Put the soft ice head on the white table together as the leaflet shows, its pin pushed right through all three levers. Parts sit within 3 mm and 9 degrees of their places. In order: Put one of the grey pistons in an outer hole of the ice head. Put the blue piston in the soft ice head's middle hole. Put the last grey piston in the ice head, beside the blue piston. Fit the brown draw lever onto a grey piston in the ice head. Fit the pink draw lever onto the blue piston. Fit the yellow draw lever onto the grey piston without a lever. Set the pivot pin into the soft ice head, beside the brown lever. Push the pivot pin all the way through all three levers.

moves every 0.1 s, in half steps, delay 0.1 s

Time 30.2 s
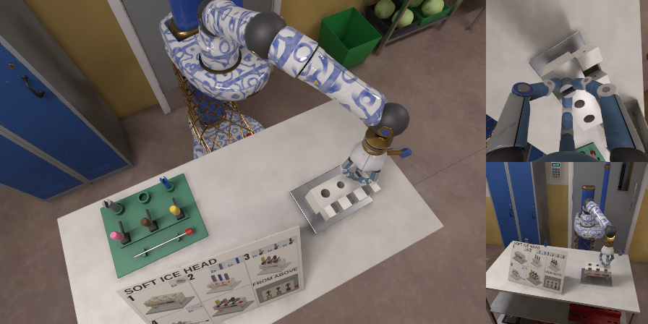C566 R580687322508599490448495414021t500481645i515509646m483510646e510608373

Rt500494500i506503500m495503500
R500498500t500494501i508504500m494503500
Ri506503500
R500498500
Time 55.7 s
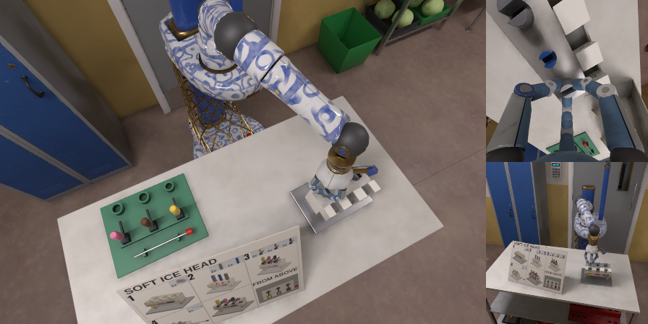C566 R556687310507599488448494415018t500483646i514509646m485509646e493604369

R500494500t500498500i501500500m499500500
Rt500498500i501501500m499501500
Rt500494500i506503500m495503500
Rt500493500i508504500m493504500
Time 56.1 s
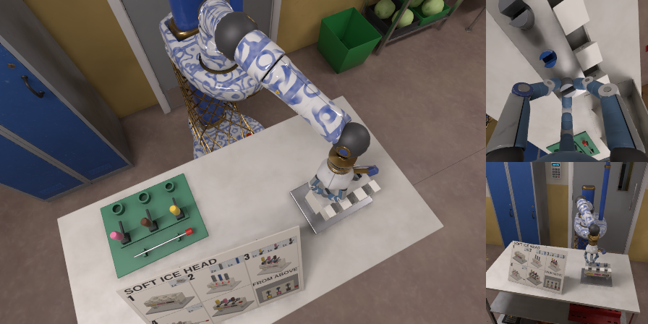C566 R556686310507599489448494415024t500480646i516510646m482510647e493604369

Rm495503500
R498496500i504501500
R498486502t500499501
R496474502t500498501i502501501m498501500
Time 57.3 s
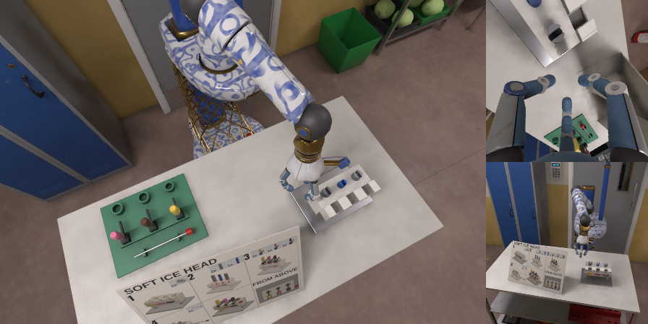C566 R533676308508597476444485419042t500471647i525514646m475515647e476588379

R388500493484510497500
R388502493484510497500
R390504493482508497500
R388506491482508499500e464480538
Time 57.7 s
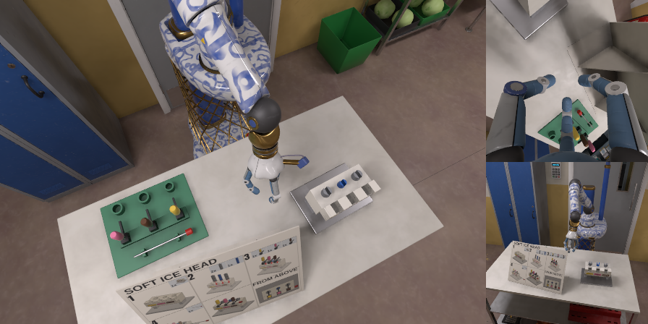C566 R509677307509592463438476426042t500471647i525514646m475515647e465579389

R390506491482508499500e465486533
R390508491482510497500
R390508491482510497500
R390510491482508497500
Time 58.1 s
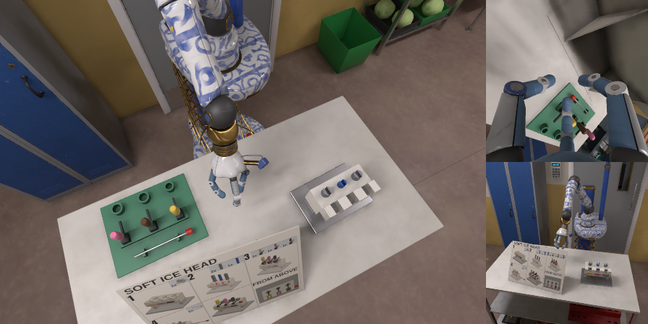C566 R485678304508586450432468434042t500471647i525514646m475515647e458576397

R390512491482508497500
R387512489482510497500
R389512489482510499500
R391512487482508499500
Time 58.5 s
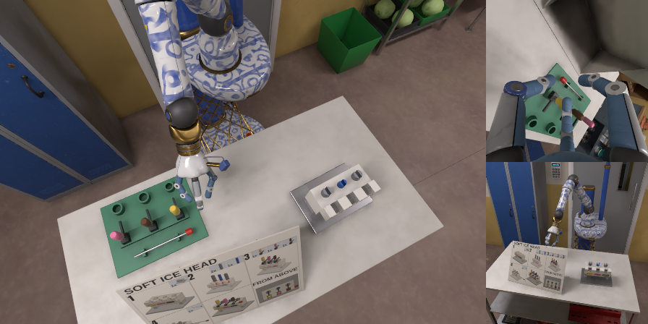C566 R462680302506578438427461443042t500471647i525514646m475515647e453576399

R391514485482508497500e473518485
R391516483482510497500
R399518482484508499500
R411516484486506499500
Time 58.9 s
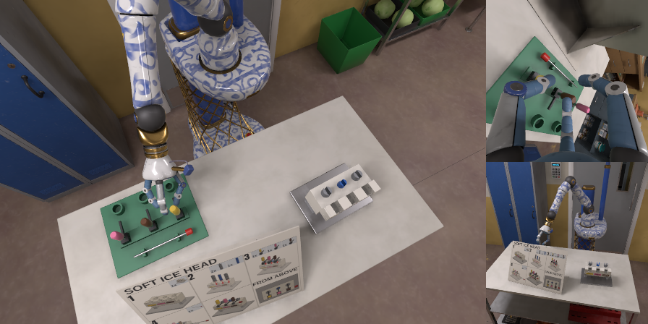C566 R438683298504569428423456454042t500471647i525514646m475515647e447579396

R433512489492506498500
R458508492494504500500
R482502495
hold
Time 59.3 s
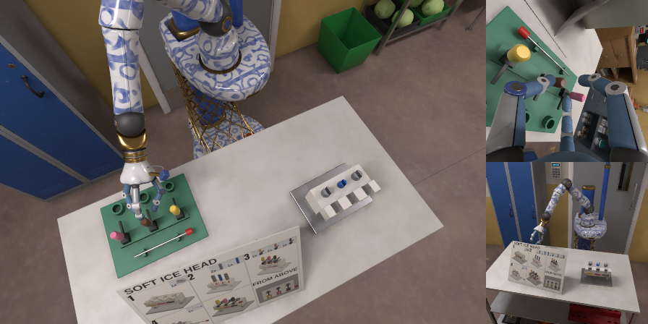C566 R424686295501564423421454460042t500471647i525514646m475515647e439584394

hold
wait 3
R502500500
hold
hold
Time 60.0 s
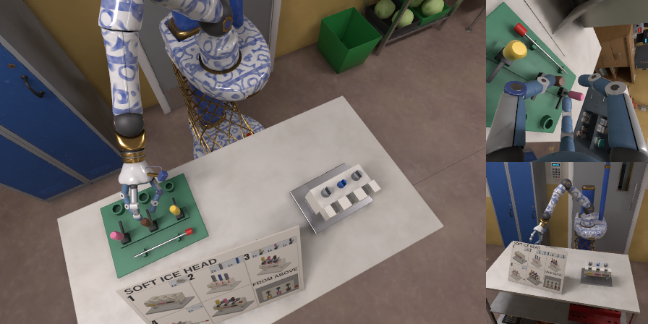C566 R423686295501564423421453461042t500471647i525514646m475515647e439585394

hold
R500508498
R500518496
R498528490500502500500
R497534486500504502500
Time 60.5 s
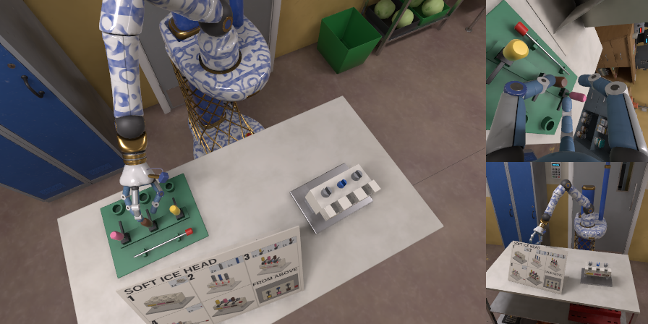C566 R423688294501564423421453461042t500471647i525514646m475515647e439586393

R499534486
R499528488
R500522490
R500516490
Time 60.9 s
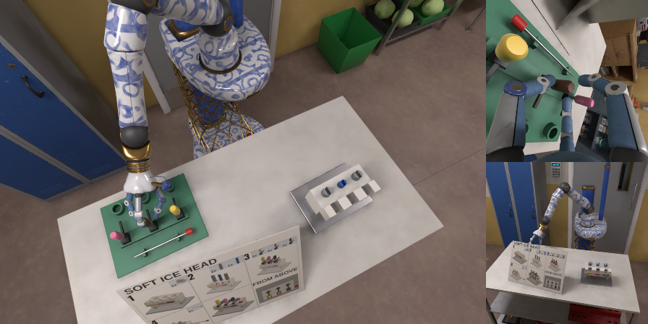C566 R423695292499564423421453462042t500471647i525514646m475515647e440590387

hold
R500502498
hold
Rt500505500i496498500m504498500
hold
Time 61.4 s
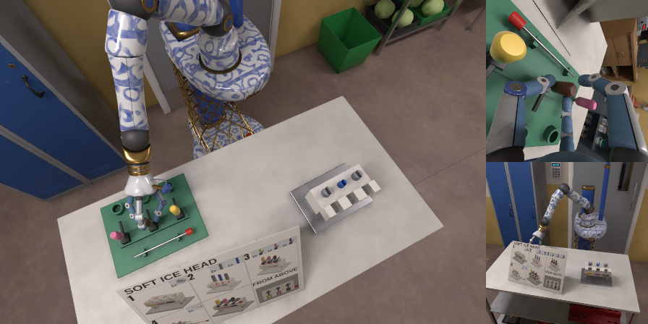C566 R423697291499564423421453462042t500471647i525514646m475515647e439592385

Rt500505500i496498500m504498500
Rt500505500i496498500m504497500
Rt500505500i496498500m504497500
Rt500505500i496498500m504497500
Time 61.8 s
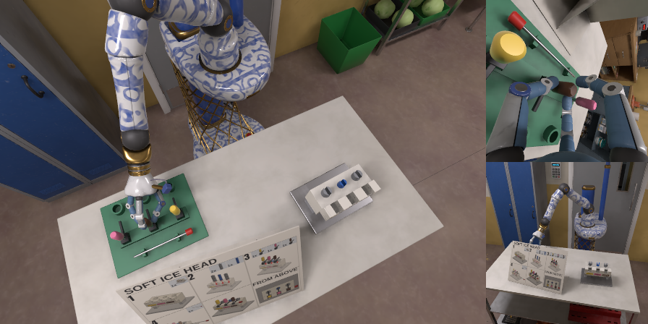C566 R423697291499564423421453462031t500477647i521512646m479512647e439592385

Rt500505500i496497500m505498500
Rt500500499i501500500m505498500
Rt500505498i493496497m507496497
Rt500511494i486492492m513492492
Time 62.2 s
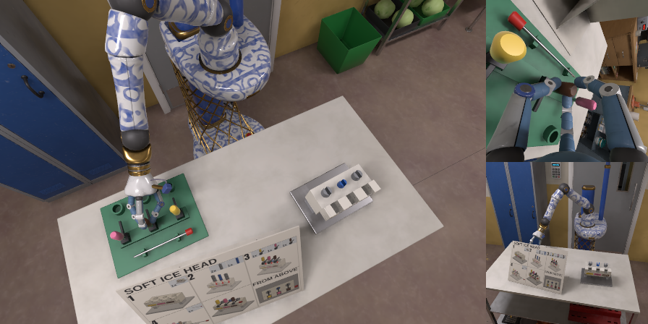C566 R423697291499564423421453462025t500481647i519511647m483510647e439592385

hold
hold
Rt500510496i488493494
hold
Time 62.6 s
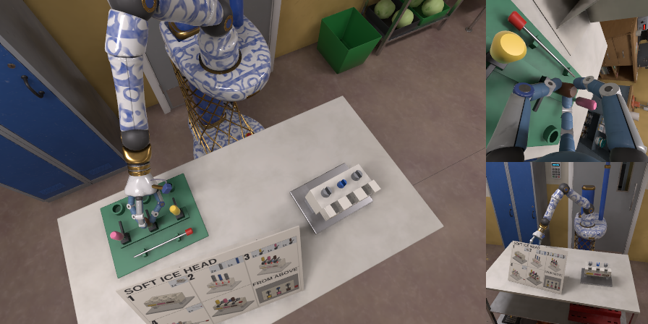C566 R423697291499564423421453462022t500482646i517510646m483510646e439592385

hold
R500486500
R502468500
R514446497
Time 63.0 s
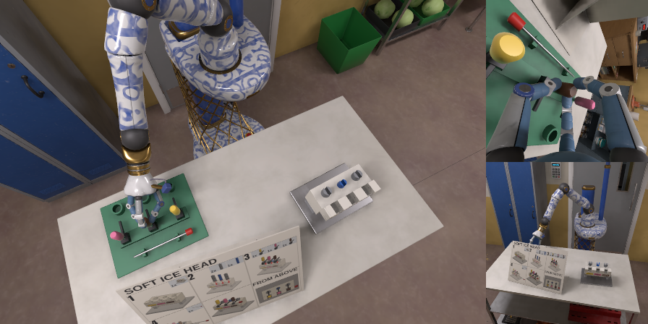C566 R423695291499564423421453462022t500482646i517510646m483509646e439591386

R530430495502500500500
R556422490t500511495i486492493m514491492
R576424487t500513494i484491492m516490491
R592432486t500514493i483491491m517489490
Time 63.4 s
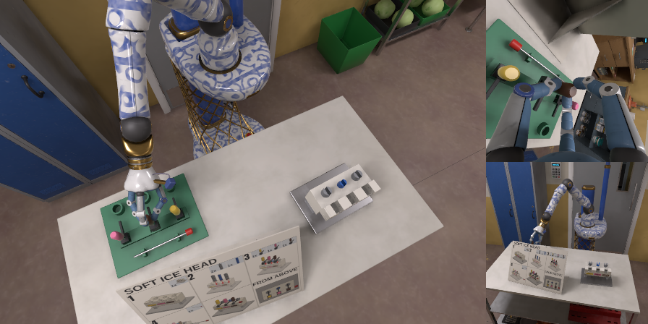C566 R431680289499564424421453461022t500482646i517510645m483509646e443584392

R598440490502498500500
R602446494
R604452496
R606456498502498498500
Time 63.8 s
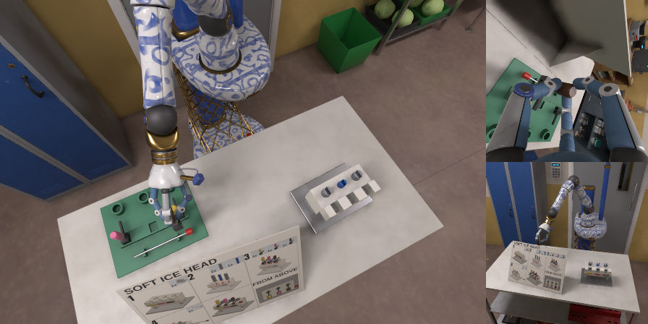C566 R452668287500565424421453460021t500482646i516510645m483509646e457576396

R608460501t500512495i487492494m515490492
R608464505t500510496i490494495m512492493
R612466507
R610468509502498500500i489494495
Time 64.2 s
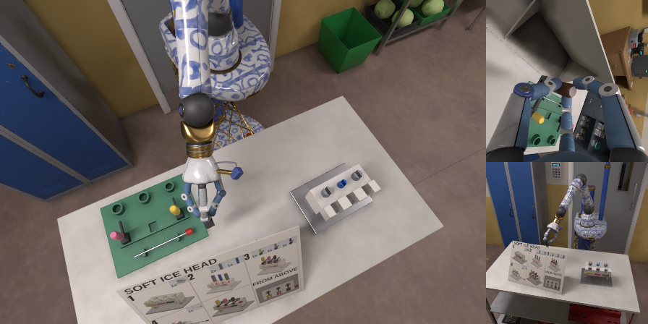C566 R475660288501566425421455459022t500482646i516510645m483509646e472572400

R611472513
R611476515
R615476517
R615480519502498500500e557502524
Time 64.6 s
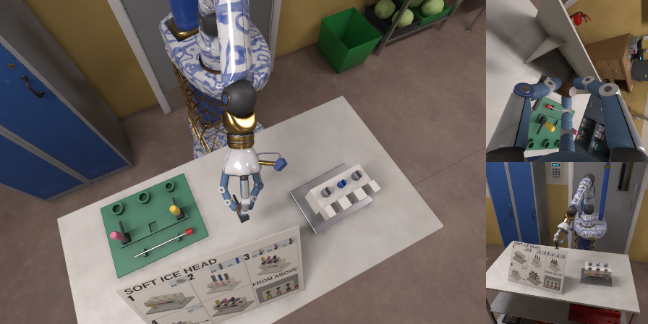C566 R498655290502567426421455458022t500481646i516510645m483509646e487571405

R613484521e549504520
R611486523e549506518
R613490527
R613494527500498500500
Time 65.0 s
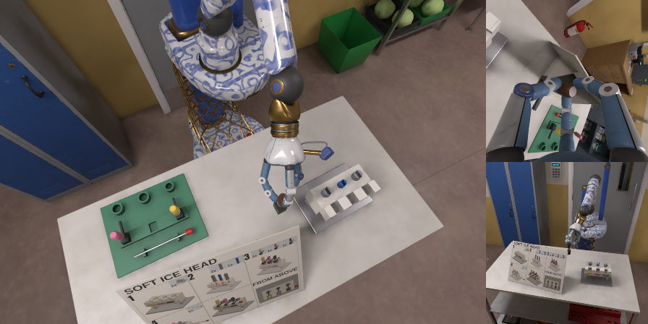C566 R522652295502568427422456457022t500481646i516510645m483509646e499571410

R611496527
R609500529502498500500
R609504531502498500500
R609508529
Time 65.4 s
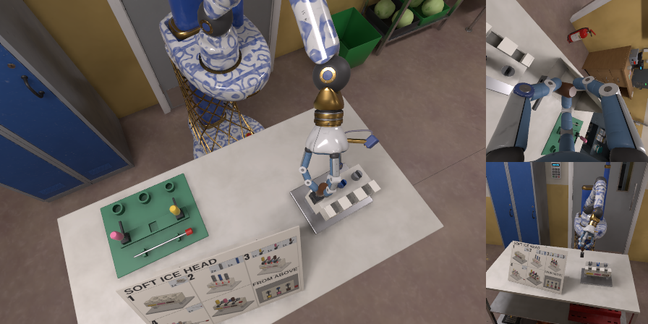C566 R545652301503569428422456455022t500481646i516510645m483509646e510574413

R609514529500498498500
R609520529502498498500
R605522528502498500500
R599526526e548540492
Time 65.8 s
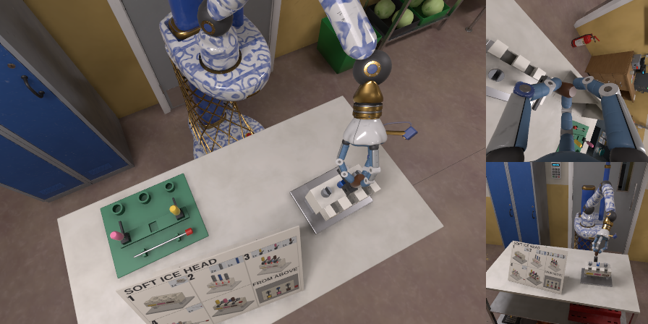C566 R568655307503570429422457454022t500481646i516510645m483509646e521581414

R587528522500498500500e542540492
R563522513
R538514508
R516506505
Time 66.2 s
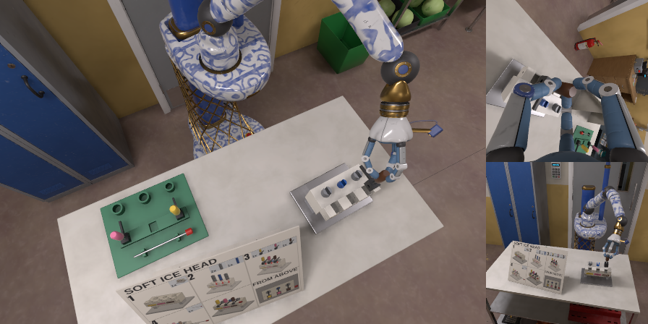C566 R585660311503570429423457453022t500481646i516510645m483509646e530589413

hold
hold
hold
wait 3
R498498498t500511495i490494496
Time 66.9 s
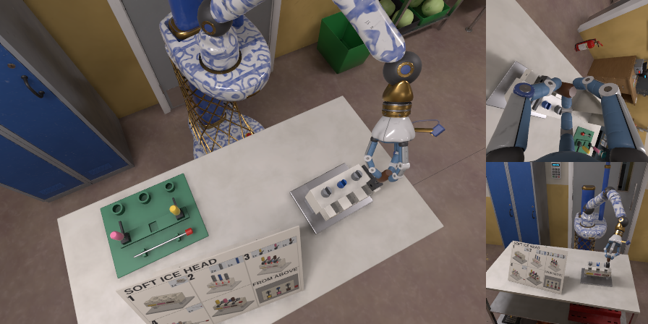C566 R586661311504570429423457453022t500481646i516510645m483509646e531590413

hold
hold
hold
R498510502
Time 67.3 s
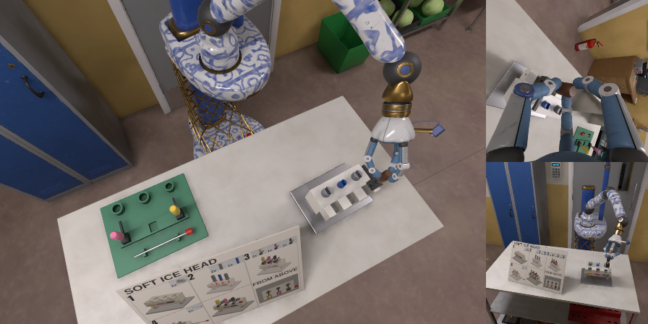C566 R586661311504570429423457453022t500482646i516510646m483509646e531590413

R496520502498500500500
R498522500
R498518500498498498500
R498516500
